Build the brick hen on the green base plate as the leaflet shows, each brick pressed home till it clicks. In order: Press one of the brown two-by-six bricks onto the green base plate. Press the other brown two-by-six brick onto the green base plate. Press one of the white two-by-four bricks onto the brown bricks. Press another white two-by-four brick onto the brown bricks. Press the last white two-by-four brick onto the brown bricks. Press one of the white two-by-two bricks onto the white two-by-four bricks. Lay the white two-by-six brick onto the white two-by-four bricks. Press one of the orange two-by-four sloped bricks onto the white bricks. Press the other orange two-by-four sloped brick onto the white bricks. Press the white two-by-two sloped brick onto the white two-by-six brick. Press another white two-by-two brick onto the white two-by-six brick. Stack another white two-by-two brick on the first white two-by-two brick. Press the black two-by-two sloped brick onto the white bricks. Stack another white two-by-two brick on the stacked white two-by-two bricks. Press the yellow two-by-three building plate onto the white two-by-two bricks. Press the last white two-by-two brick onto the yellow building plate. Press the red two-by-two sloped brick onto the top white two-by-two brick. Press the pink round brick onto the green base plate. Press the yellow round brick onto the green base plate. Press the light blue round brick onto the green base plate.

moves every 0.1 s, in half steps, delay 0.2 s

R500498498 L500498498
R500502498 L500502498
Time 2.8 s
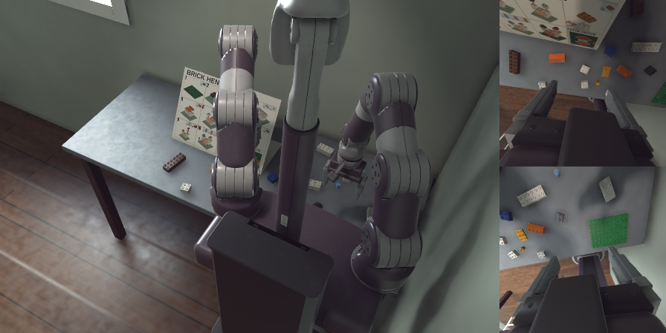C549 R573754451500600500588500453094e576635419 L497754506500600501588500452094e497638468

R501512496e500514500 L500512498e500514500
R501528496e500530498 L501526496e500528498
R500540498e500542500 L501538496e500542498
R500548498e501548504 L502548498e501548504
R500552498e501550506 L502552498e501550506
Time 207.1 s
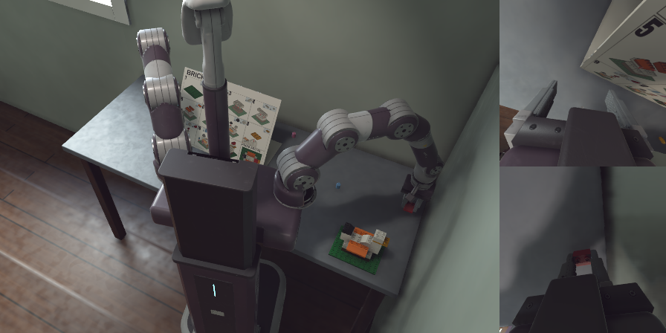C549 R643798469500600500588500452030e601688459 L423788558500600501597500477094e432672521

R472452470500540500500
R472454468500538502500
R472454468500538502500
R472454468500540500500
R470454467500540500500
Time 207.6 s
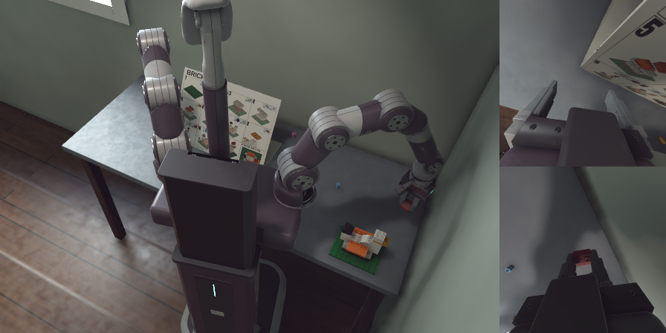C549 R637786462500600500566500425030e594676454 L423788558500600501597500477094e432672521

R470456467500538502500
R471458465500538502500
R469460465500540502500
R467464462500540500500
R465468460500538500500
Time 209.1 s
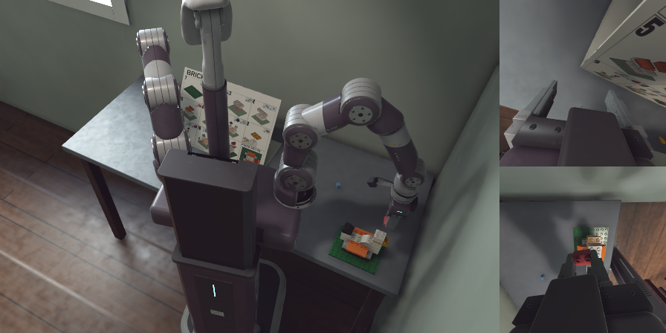C549 R611768432500600500470500405030e568657439 L423788558500600501597500477094e432672521

R484516480
R493506492498504500500
hold
R500498500500500500500
hold
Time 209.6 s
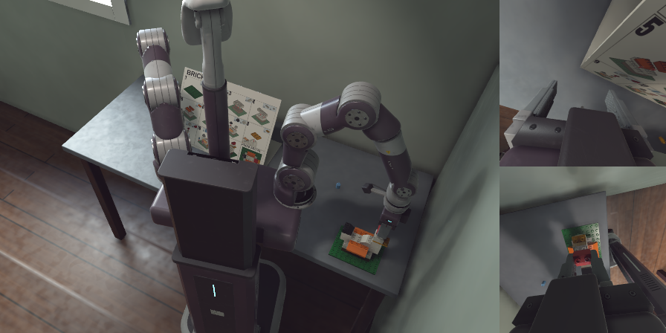C549 R606771426500600500454500411030e567657437 L423788558500600501597500477094e432672521

hold
hold
R498500500
R498504502
R498512508
R498518508
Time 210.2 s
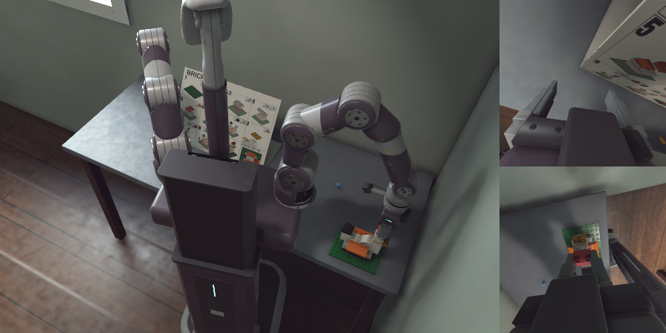C549 R606771426500600500454500411030e567657437 L423788558500600501597500477094e432672521

R501516504
R502512498
R500510498
R500508500
R500502502
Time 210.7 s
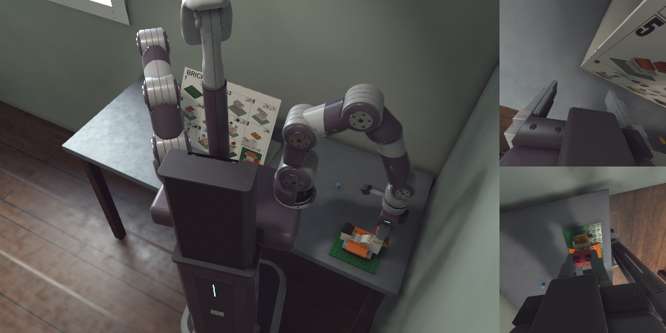C549 R606774427500600500454500411030e569659436 L423788558500600501597500477094e432672521

R498500502
R494498501
R494498499
R499500496
R503500495
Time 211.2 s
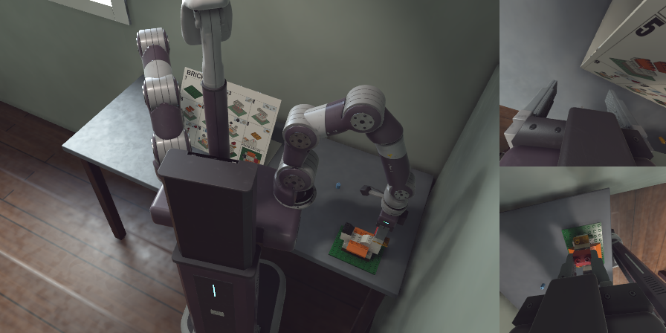C549 R605776427500600500454500411030e570659436 L423788558500600501597500477094e432672521

R505500497
R502502500
R500506502
R498510502
R498512500
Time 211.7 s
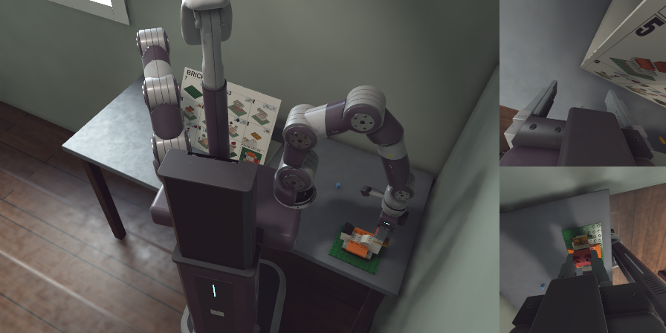C549 R606776427500600500454500411030e570659436 L423788558500600501597500477094e432672521

R498512500
R498510500
R498506500
R498502500
R498500500
R498498500
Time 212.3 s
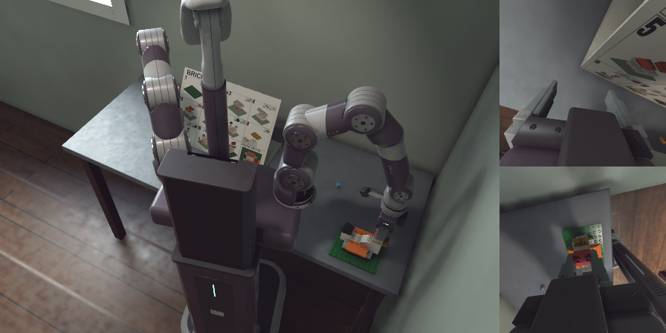C549 R606777427500600500454500411030e571660436 L423788558500600501597500477094e432672522

hold
hold
hold
R500498500500500500513
hold
hold
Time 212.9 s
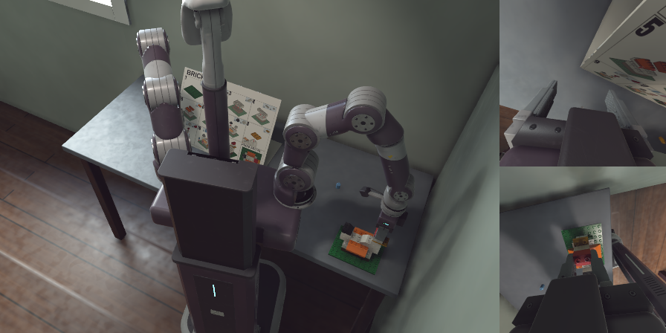C549 R606777427500600500454500411030e570660436 L423788558500600501597500477094e432672521

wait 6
R500500500
hold
hold
hold
R501476513500498500500
R503458533500494500500
R504466568500482500500
R507486595500468500494
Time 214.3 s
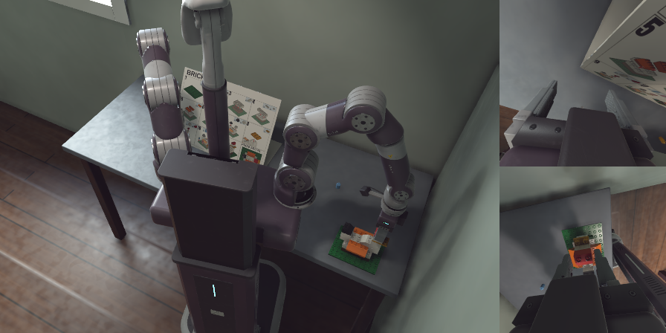C549 R606775428500600500454500411043e570659437 L423788558500600501597500477094e432672521

R509500612502460500500
R509506614502458500500
R509508614502460500500
R509508614504460501500
R503508613504460501500
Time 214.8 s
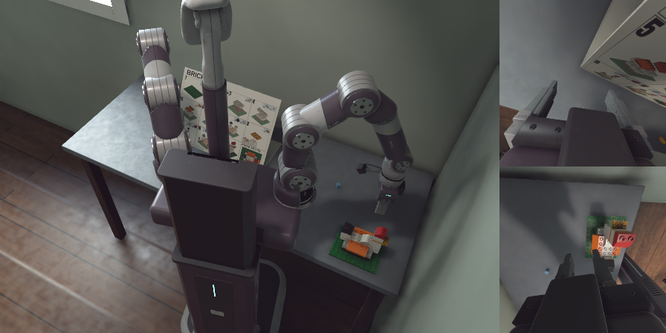C549 R607771451500600499479499402037e568657448 L423788558500600501597500477094e432672521

R499508614504458501500
R490510614504458501500
R481514610504458501500
R471516608502458498500
R463516609502458498500
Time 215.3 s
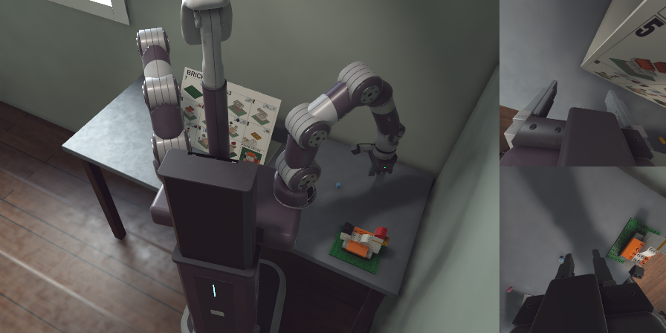C549 R608774481500600499515499401037e571660462 L423788558500600501597500477094e432672521

R459516606504460501500
R458518604504460501500
R454518601504460501500
R450518602504458501500
R445520599507458497500
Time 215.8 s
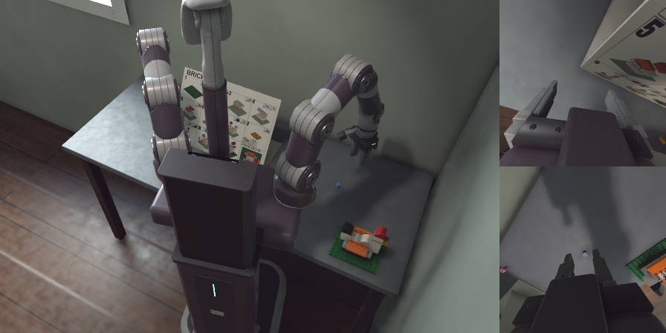C549 R599779509501600499550499413037e570666478 L423788558500600501597500477094e432672521

R440522594509460494500
R433522586509460494500
R428520581511460494500
R423522576511460494500
R419524573511460494500
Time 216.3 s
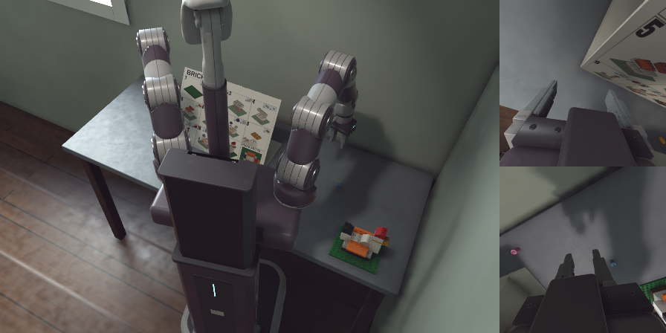C549 R584784533504600503577499436037e562672492 L423788558500600501597500477094e432672521

R417524573513460497500
R417522573513460499500
R418522571513460499500
R420524569513462499500
R433530555511470498500
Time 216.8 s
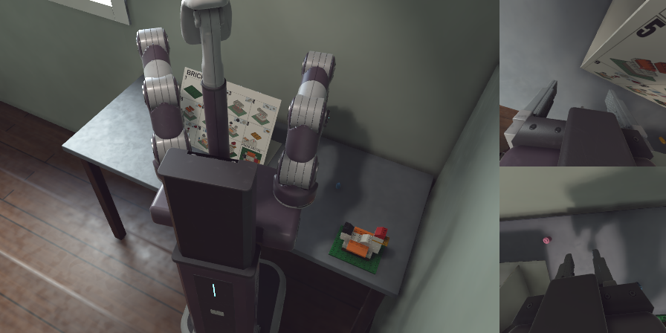C549 R563791552505599514594499467037e551679502 L423788558500600501597500477094e432672521

R451532541508480500500
R473522521
hold
hold
R500498498
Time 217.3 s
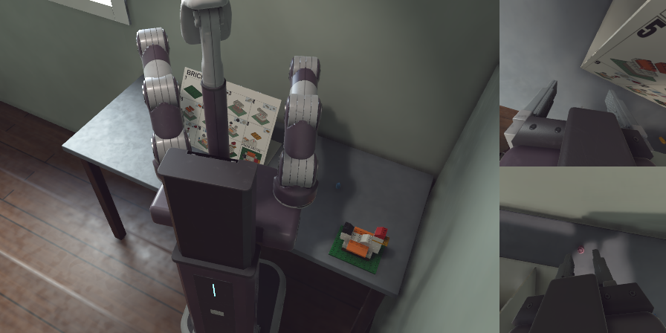C549 R548798565503598521599499489037e544687509 L423788558500600501597500477094e432672521

R500502500500498500500
R498516500
R495532497
R496536497
R499532496
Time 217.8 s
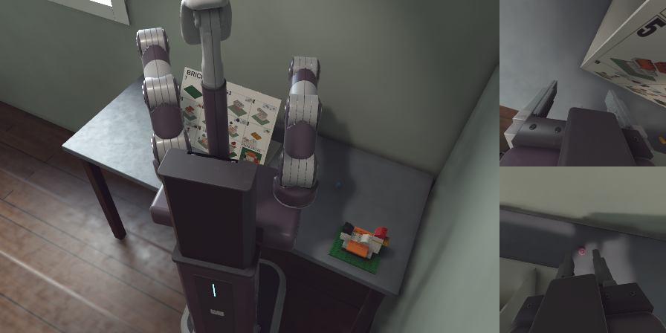C549 R548799565503598521599500489037e544688510 L423788558500600501597500477094e432672521

R500524498
R500518498
R500508498
R501504496
hold
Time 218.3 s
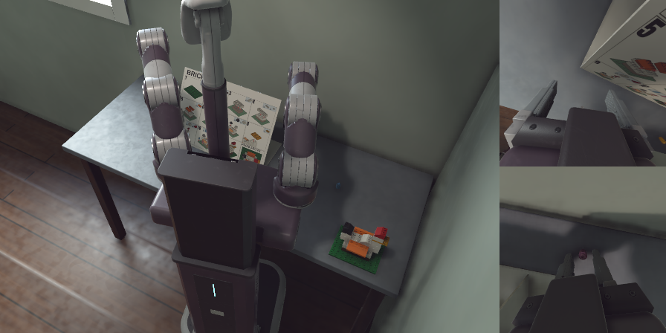C549 R547807565503598521599500489037e544694512 L423788558500600501597500477094e432672521

R502500498
R502498500500500500463
hold
R500498498
hold
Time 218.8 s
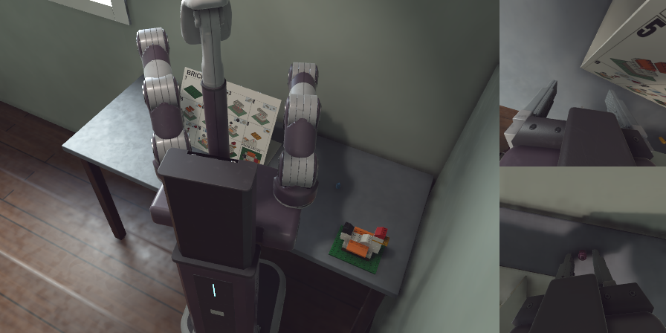C549 R548808565503598521599500489023e544695513 L423788558500600501597500477094e432672521

hold
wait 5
R501470496 L499482473500496500500
R503440496 L499466447498494500500
R501414496 L498452424500492500500
R501402496 L498446412500490500500
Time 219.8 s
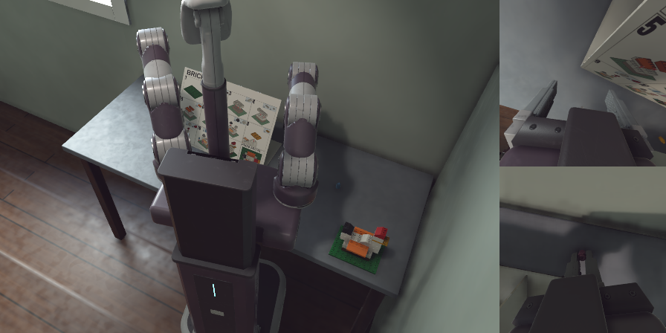C549 R548806565503598521599500490014e544693512 L423787557500600501598500478094e432671520

R500396498 L497446405498488500500
R502400500 L497452407498488500500
R502414500 L498460420498490500500
R500432498 L499468434498492502500
R500460498 L498482461
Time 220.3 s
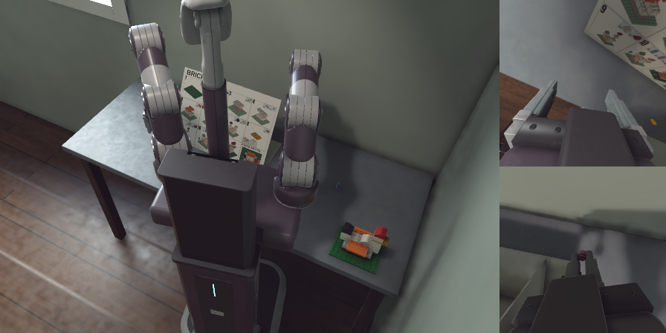C549 R548782565503598522599500489014e543676503 L422775535500600501599500487094e433657502

L499494484498498500500
hold
hold
hold
hold
